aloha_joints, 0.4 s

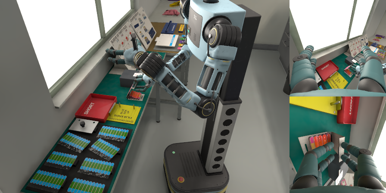R joints -19 19 -40 108 -53 -62 79, 397 -162 886, 78 -26 -57, 54 -18 82, 16, tips 19 -17 131, 19 16 130, -19 16 131, -19 -17 131. L joints 12 14 17 127 -93 85 -122, 451 146 1280, 42 -90 -12, -90 -43 7, 112, tips 19 66 131, 19 -66 131, -19 -66 131, -19 66 131. Torso joints 850. Base. Camera 444 999 1675, -7 -80 -60, -99 11 -3
[0.207, 0.241, 0.294, 2.218, -1.616, 1.482, -2.135, 1.00, 0.019, 0.066, 0.131, 0.019, -0.066, 0.131, -0.019, -0.066, 0.131, -0.019, 0.066, 0.131, -0.325, 0.330, -0.691, 1.893, -0.922, -1.080, 1.387, 0.15, 0.019, -0.017, 0.131, 0.019, 0.016, 0.130, -0.019, 0.016, 0.131, -0.019, -0.017, 0.131, 0.850, 0.000, 0.000, 0.000]

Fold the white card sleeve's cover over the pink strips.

[0.208, 0.241, 0.294, 2.217, -1.616, 1.481, -2.135, 1.00, 0.019, 0.066, 0.131, 0.019, -0.066, 0.131, -0.019, -0.066, 0.131, -0.019, 0.066, 0.131, -0.327, 0.328, -0.645, 2.022, -0.560, -1.238, 1.135, 0.13, 0.019, -0.017, 0.131, 0.019, 0.014, 0.131, -0.019, 0.015, 0.131, -0.019, -0.016, 0.131, 0.851, 0.000, 0.000, 0.000]
